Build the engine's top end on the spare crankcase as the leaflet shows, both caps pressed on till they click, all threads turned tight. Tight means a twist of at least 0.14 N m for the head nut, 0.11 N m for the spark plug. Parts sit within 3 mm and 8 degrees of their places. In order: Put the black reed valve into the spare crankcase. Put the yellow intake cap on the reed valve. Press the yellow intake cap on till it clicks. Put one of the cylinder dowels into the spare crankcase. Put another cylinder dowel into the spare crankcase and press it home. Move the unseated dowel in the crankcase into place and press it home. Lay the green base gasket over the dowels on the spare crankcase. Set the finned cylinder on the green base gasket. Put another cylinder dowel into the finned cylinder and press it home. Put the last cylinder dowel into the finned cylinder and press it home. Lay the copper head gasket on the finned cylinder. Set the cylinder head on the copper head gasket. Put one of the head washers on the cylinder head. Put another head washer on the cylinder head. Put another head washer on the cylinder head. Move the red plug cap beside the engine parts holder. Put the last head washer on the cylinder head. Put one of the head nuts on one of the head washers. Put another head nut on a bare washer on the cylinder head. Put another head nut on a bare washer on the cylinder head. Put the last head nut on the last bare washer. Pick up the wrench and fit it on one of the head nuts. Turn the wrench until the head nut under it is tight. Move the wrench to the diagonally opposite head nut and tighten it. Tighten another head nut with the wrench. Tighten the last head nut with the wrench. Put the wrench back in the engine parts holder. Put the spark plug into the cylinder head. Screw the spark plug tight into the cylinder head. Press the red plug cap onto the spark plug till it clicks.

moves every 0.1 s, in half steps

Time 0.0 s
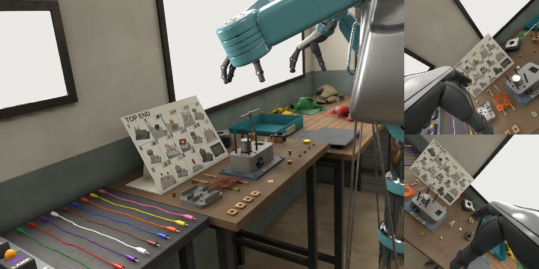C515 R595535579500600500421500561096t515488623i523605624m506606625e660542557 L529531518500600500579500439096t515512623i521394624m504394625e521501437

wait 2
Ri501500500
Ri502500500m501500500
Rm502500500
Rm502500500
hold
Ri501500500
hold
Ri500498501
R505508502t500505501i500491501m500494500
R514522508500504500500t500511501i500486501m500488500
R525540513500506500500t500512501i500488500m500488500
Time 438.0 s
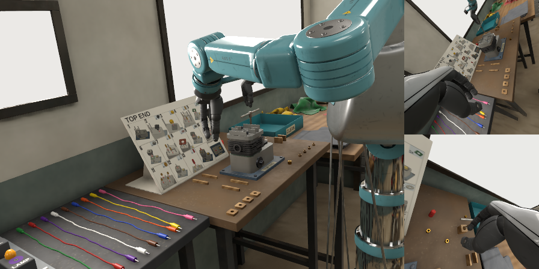C515 R544571623500600500481501598009t516530623i516564625m506543574e621531594 L501554454500600500521500402018t515470624i521437626m504437626e542510370

R508552556502516501500
R505578528t500498500
R504596511
R501604503
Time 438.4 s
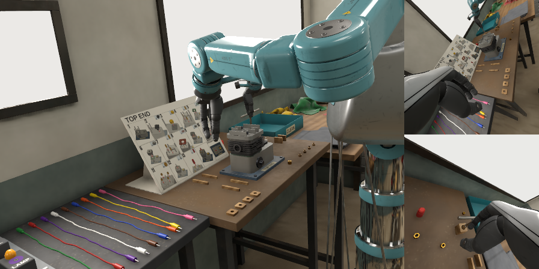C515 R545585631500600500488500599015t515526624i515568626m506543575e620533591 L501554454500600500521500402018t515470624i521437626m504437626e542510370

R500604500
R499598497
R499584497
R500562500
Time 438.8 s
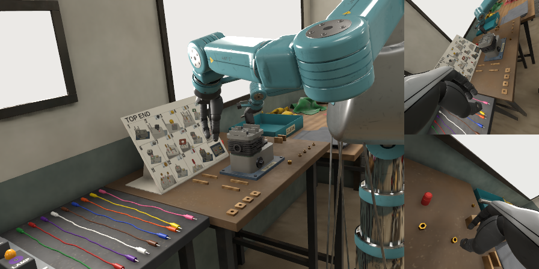C515 R545604631500600500488500599015t515525624i515568626m506543575e616538585 L501554454500600500521500402018t515470624i521437626m504437626e542510370

R500542500
R500522500
hold
R500500500
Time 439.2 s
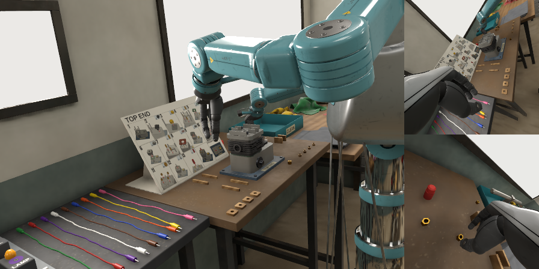C515 R545611631500600500488500599015t515525624i515568626m506543575e614539583 L501554454500600500521500402018t515470624i521437626m504437626e542510370

hold
hold
R500516500500504500500
R498532499500506500500
R496538498
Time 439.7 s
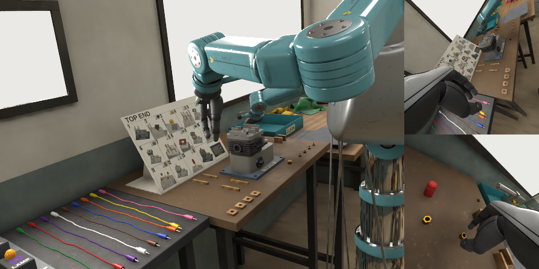C515 R545616631500600500491500600015t515525624i515568626m506543575e611540582 L501554454500600500521500402018t515470624i521437626m504437626e542510370

R498530499500502500500
R500518500
hold
hold
Rt500503500i500497500
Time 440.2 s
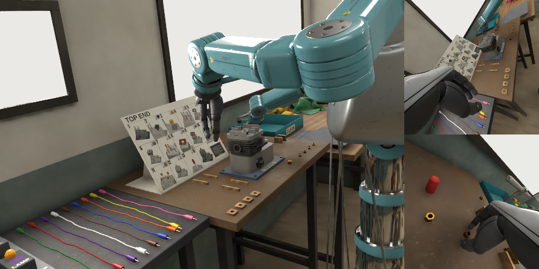C515 R544619631500600500491500600015t515525624i515568626m506543575e608540580 L501554454500600500521500402018t515470624i521437626m504437626e542510370

Rt500505500i500494500
Rt500505500
Rt500505500i500494500
Rt500504500i501494500
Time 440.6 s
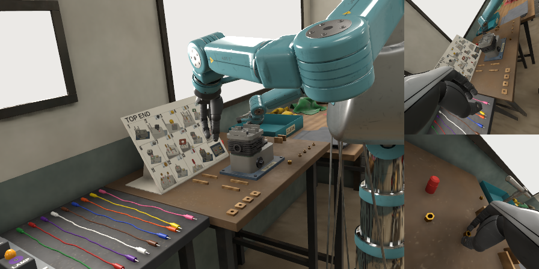C515 R545619631500600500491500600007t515531624i515562626m506543575e608540580 L501554454500600500521500402018t515470624i521437626m504437626e542510370

Rt500504500i501494500
Rt500504500i501494500
Rt500501499i500497499
Rt501505498i501494497m500500498
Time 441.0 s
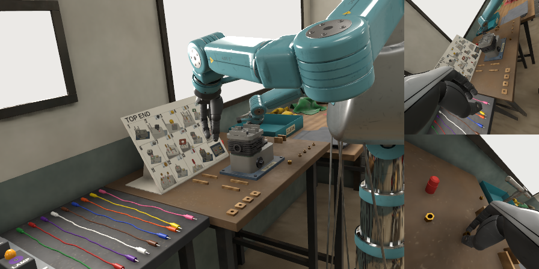C515 R545619631500600500491500600003t515532624i516557626m506543575e608540580 L501554454500600500521500402018t515470624i521437626m504437626e542510370

Rt501509497i502491496m500500497
Rt501511497i502490497m500500497
Ri501491497m500500497
Rm500500497
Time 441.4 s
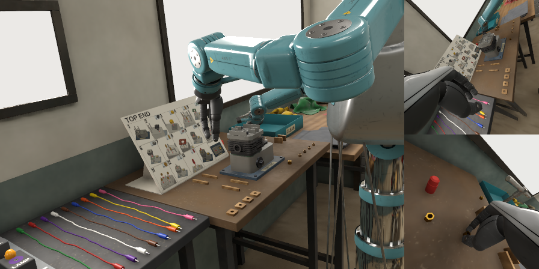C515 R545619631500600500491500600001t515534624i516557625m506543571e608540580 L501554454500600500521500402018t515470624i521437626m504437626e542510370

Rm500500497
Rm500500497
hold
R500490500m500500497
R500472500e519494517
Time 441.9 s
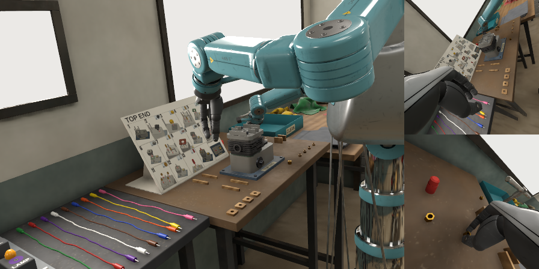C515 R544618631500600500491500600002t515533624i516557625m507544567e609540580 L501554454500600500521500402018t515470624i521437626m504437626e542510370

R502448501m500500497
R502424501
R500406500
R498396499m500501498
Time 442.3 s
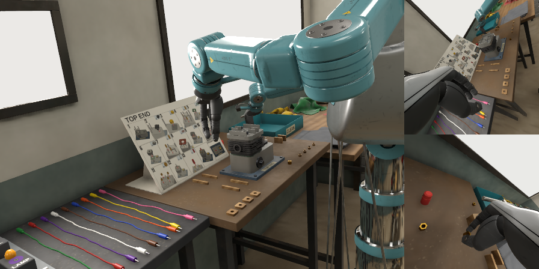C515 R545606631500600500491500600002t515534624i516557625m507544565e616538586 L501554454500600500521500402018t515470624i521437626m504437626e542510370

R498400490500498500500
R493414475500494500500
R489434456498484499500
R483454435498472499500e515492511
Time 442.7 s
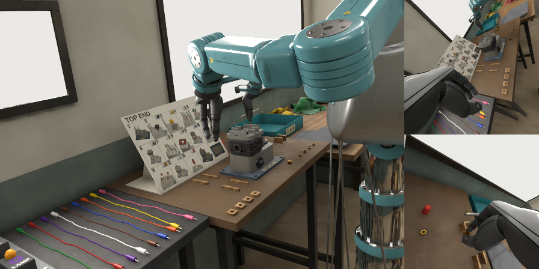C515 R543585626500600500485500599002t515534624i516557625m507545563e620535590 L501554454500600500521500402018t515470624i521437626m504437626e542510370

R480470421500466500500
R477478413500464500500
R477482409499464497500
R476482406498464499500
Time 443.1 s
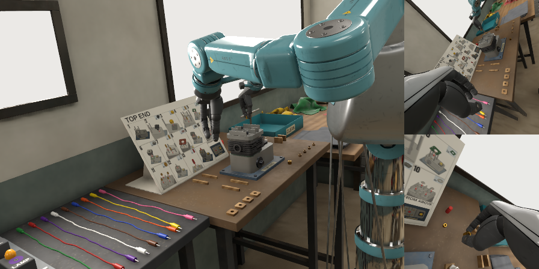C515 R539580608500600501461500592002t515534624i516557625m507545563e622535590 L501554454500600500521500402018t515470624i521437626m504437626e542510370

R476484406500462500500
R475482408500462500500e490502493
R475482408500464500500e484502493
R475482408498464499500
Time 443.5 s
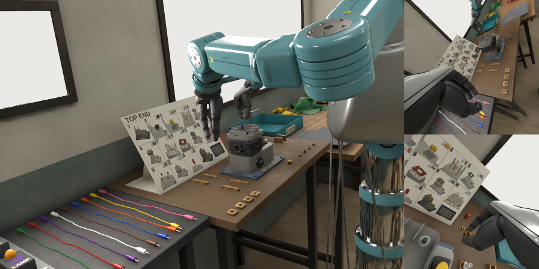C515 R533576589500600501438499578002t515534624i516557625m507545563e620536588 L501554454500600500521500402018t515470624i521437626m504437626e542509370

R479486414498466499500
R481488428498470499500
R486500448500478500500
R493516471499488502500
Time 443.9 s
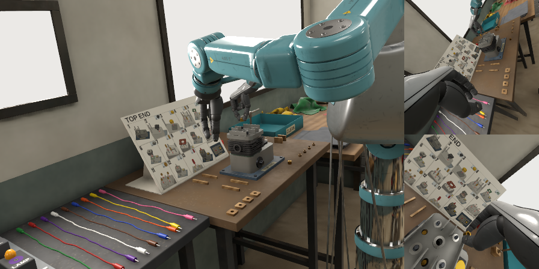C515 R530574574500600501422500563002t515534624i516557625m507545563e616538585 L501554454500600500521500402018t515470624i521437626m504437626e542510370

R497520488
R500512496
hold
hold
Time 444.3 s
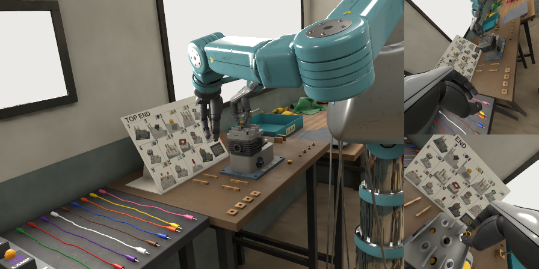C515 R529576572500600500421500562002t515534624i516557625m507545563e616539584 L501554454500600500521500402018t515470624i521437626m504437626e542510370

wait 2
R499500502
R499500502
hold
R501500503
hold
R500500500
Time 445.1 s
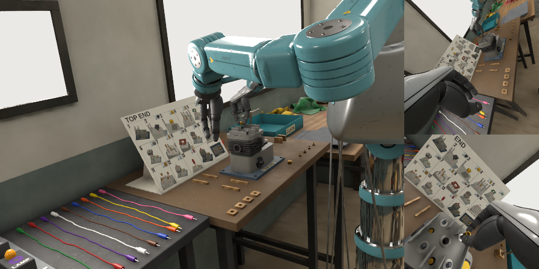C515 R529576572500600500421500562002t515534624i516557625m507545563e616539584 L501554454500600500521500402018t515470624i521437626m504437626e542510370

hold
hold
R501504498503500499500
R499506497
R499504497
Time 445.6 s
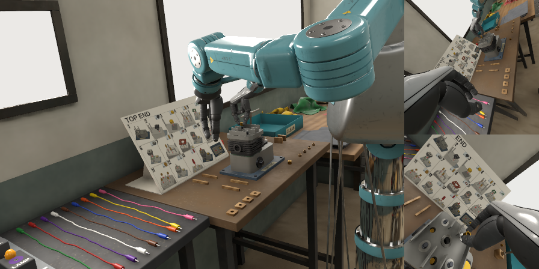C515 R529577572500600501421499562002t515534624i516557625m507545563e616539584 L501554454500600500521500402018t515470624i521437626m504437626e542510370

hold
hold
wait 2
R502504501
R501508503
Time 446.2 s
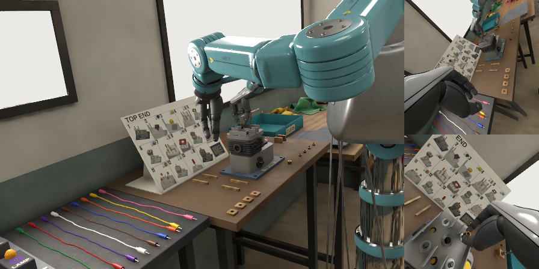C515 R529578572500600501421499562002t515534624i516557625m507545563e616539584 L501554454500600500521500402018t515470624i521437626m504437626e542510370

R501510503
R500510500
hold
R500504500
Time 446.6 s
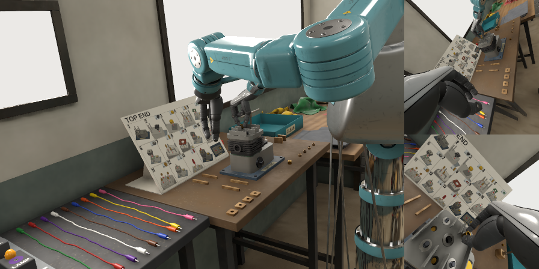C515 R529579572500600501421499562002t515533624i516557625m507545563e617540583 L501554454500600500521500402018t515470624i521437626m504437626e542510370

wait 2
Rt501508498i501494498
Rt500503499i500498499
Rt500499500i500501500
Rt500498500i500501500
Rt500498500i500502500
Rt500498500i500502500
Rt500497500i499503500
Rt500498500i499504500m500500502
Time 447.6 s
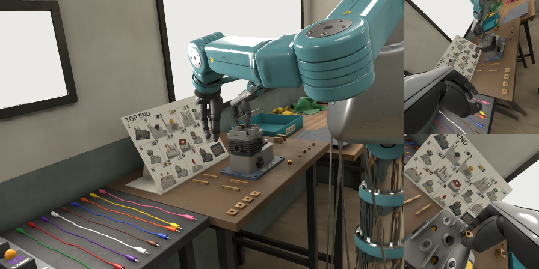C515 R529580572500600501421499562008t515529624i516561625m507545563e617540583 L501554454500600500521500402018t515470624i521437626m504437626e542510370

Rt501500500m500497504
Rt500501500m500499507
Ri500501500m500500504
Rm500500503
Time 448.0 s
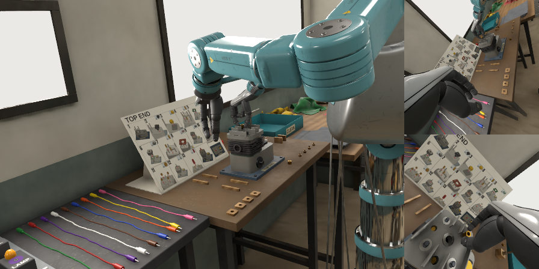C515 R529580572500600501421499562008t515530624i515564625m507543570e617540583 L501554454500600500521500402018t515470624i521437626m504437626e542510370

Rm500500502
hold
Rm499500502
Rm499500502
R500488500m500500502
R500470500m500500502
R504456500m500501502
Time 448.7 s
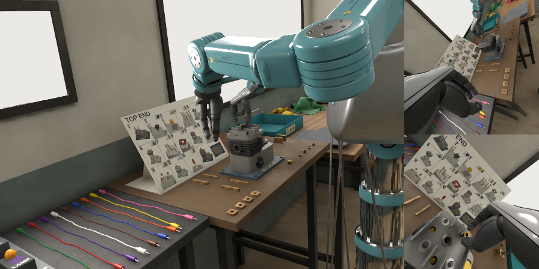C515 R529577572500600501421499562008t515530624i515564625m506543573e616539584 L501554454500600500521500402018t515470624i521437626m504437626e542510370

R513454499500498500500e501484518
R532464497500496500500t500495500i500505500
R557482495498492499500
R582496493498490499500t500496500
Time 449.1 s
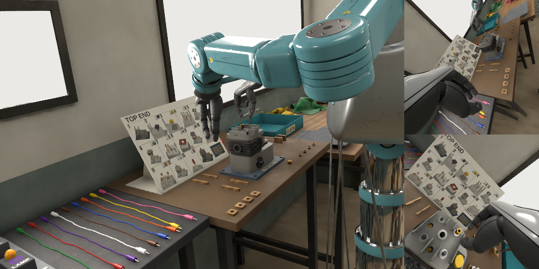C515 R536570571500600501420499559013t515527624i516567625m506544574e621537588 L500554454500600500521500402018t515470624i521437626m504437626e542509370

R601500490500488500500
R610500489500486500500
R611502490498486499500e604446542
R603512491498486499500
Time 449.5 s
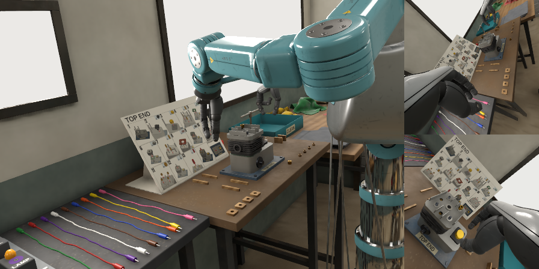C515 R558570569499600501414499551016t515525624i515568625m506544574e642530595 L501554454500600500521500402018t515470624i521437626m504437626e542510370

R585530492499488497500
R558556493499492497500
R532584497
R513602499
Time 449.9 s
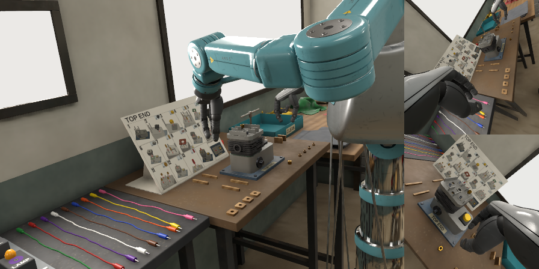C515 R571581568500600500411500546016t515525624i515568625m506544574e654524597 L501554454500600500521500402018t515470624i521437626m504437626e542510370

R504610500
R502608501
R500600500
R500582500
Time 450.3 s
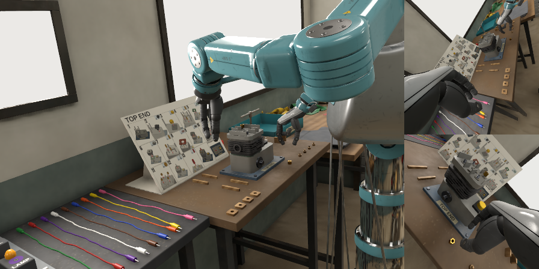C515 R572603568501600500411501546016t515525624i515568625m506544574e656532589 L501554454500600500521500402018t515470624i521437626m504437626e542510370

R500560500e495520482
R500536500
hold
hold
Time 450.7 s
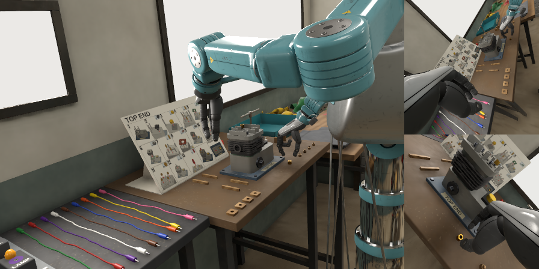C515 R572612568500600500411500546016t515525624i515568625m506544574e655535587 L501554454500600500521500402018t515470624i521437626m504437626e542509370

hold
R500500500
R500504500
R500516500
R500530500
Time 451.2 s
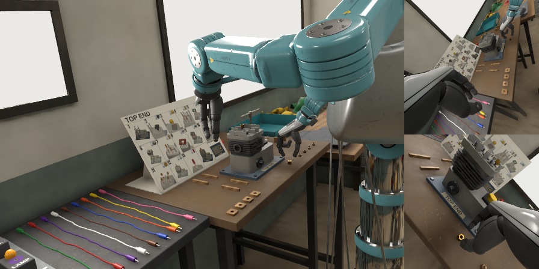C515 R572613568500600500411500546016t515525624i515568625m506544574e654536586 L501554454500600500521500402018t515470624i521437626m504437626e542509370

R500536500500502500500
R500530500
R500518500
hold
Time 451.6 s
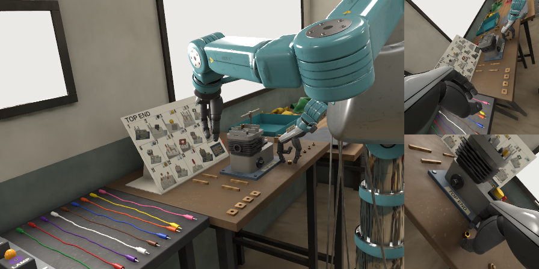C515 R572619568500600500412500547016t515525624i515568625m506544574e654539583 L501554454500600500521500402018t515470624i521437626m504437626e542509370

hold
Rt500503500i499498500
Rt500505500i500495500
hold
Rt500504500i500495500
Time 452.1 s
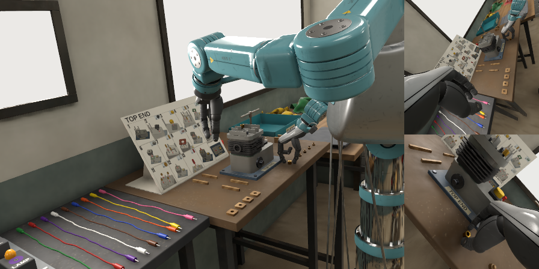C515 R572619568500600500412500547011t515529624i515566625m506544574e654539583 L501554454500600500521500402018t515470624i521437626m504437626e542509370

Rt500504500i500495500
Ri500495500
Rt500504500i501495500
Rt500504500i501495500
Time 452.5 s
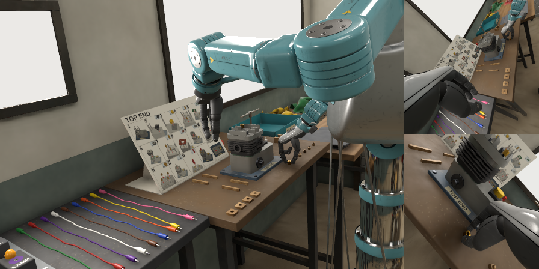C515 R572619568500600500412500547004t515533624i516559626m506544574e654539583 L501554454500600500521500402018t515470624i521437626m504437626e542509370

Rt500500499i500499500
Rt500504499i500495498m500500499
Rt501508498i501492497m500500497
Rt501510497i502490496
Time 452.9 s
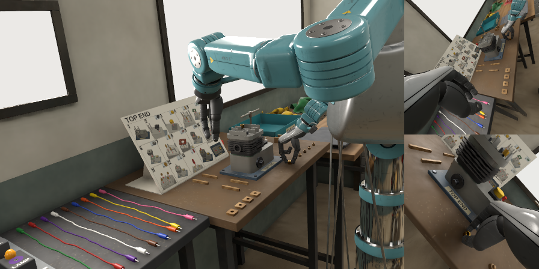C515 R572619568500600500412500547002t515533624i516558625m506544574e654539583 L501554454500600500521500402018t515470624i521437626m504437626e542509370

Rt501510497m500500497
Rt501511497i502490497m500500497
Rm500500497
Ri501490497m500500497
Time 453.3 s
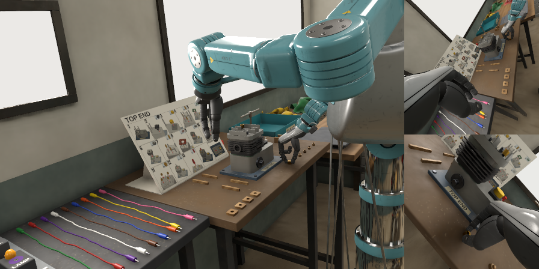C515 R572619568500600500412500547001t515534624i517557625m506544570e654539583 L501554454500600500521500402018t515470624i521437626m504437626e542509370

hold
Rt501510497m500500497
R500490500
R500472500
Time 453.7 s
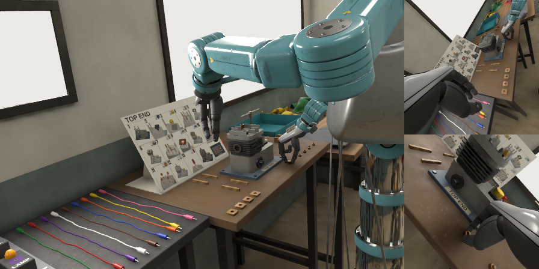C515 R572618568500600500412500547001t515534624i516557625m506544566e654538583 L501554454500600500521500402018t515470624i521437626m504437626e542509370

R500448500m500500497
R500424500
R500406500e505460539
R500398500e501456542
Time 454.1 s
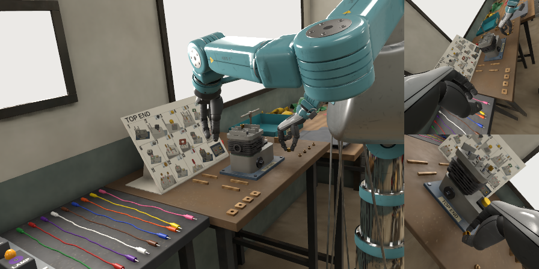C515 R572604568500600500412500547001t515534624i516557625m506544563e655533589 L501554454500600500521500402018t515470624i521437626m504437626e542510370

R500394500
R500392500
R494396499
R483404499
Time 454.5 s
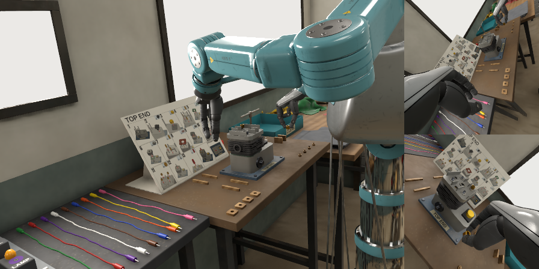C515 R571581568500600500412500547001t515534624i516557625m506544563e654524596 L501554454500600500521500402018t515470624i521437626m504437626e542510370

R465426495500502500500
R440450493500506500500
R415474489500510500500
R399490486500510500500e394560462
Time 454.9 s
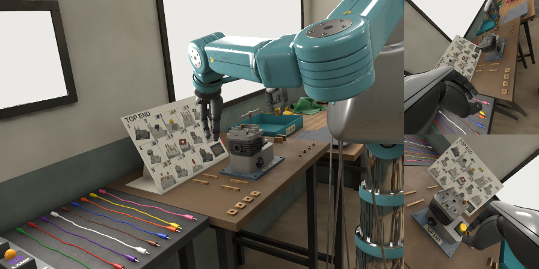C515 R560570566500600500414500550001t515534624i516557625m506544563e642531594 L501554454500600500521500402018t515470624i521437626m504437626e542510370

R393498485500510500500e389548460
R391498485500512500500e390536456
R393500485500512500500
R396500487502510501500
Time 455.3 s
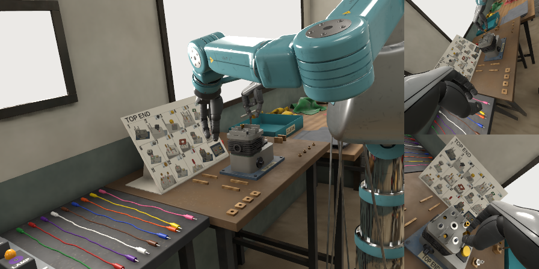C515 R537569563501600500418501557001t515534624i516557625m506544563e619539585 L501554454500600500521500402018t515470624i521437626m504437626e542510370

R409508488502508501500
R428520490499508502500
R452532494
R477536498
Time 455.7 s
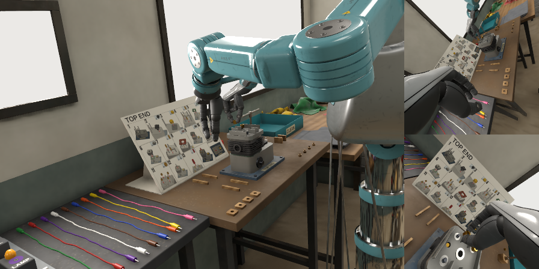C515 R522572561501600500421501561001t515534624i516557625m506544563e606540577 L500554454500600500521500402018t515470624i521437626m504437626e542510370

R494528499
R500516500502500501500
hold
hold
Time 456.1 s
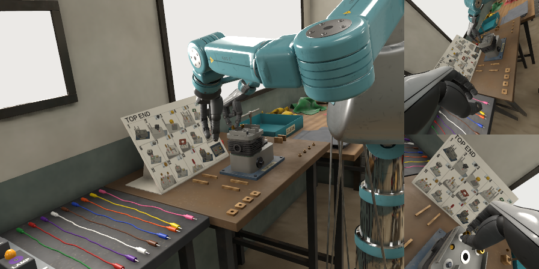C515 R521577561501600500421500562001t515534624i516557625m506544563e606541576 L501554454500600500521500402018t515470624i521437626m504437626e542510370

hold
R503502499501500503500
R505504498502500505500
hold
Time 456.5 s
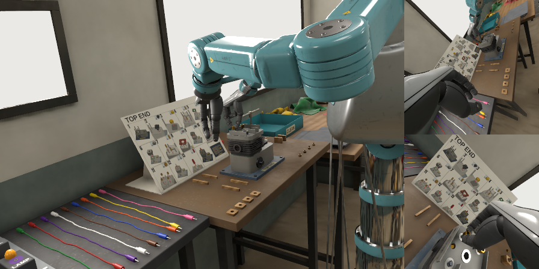C515 R521577561498600501421498561001t515534624i516557625m506544563e607542576 L501554454500600500521500402018t515470624i521437626m504437626e542510370

hold
hold
R500504500
R499508502
R500510500
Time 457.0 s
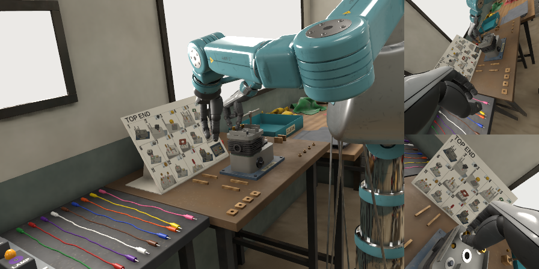C515 R521578561498600501421498562001t515534624i516557625m506544563e607542576 L501554454500600500521500402018t515470624i521437626m504437626e542510370

R500510500
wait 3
R500502500t501505499i501495499
Rt499500500i500499500
Rt500499500i500501500
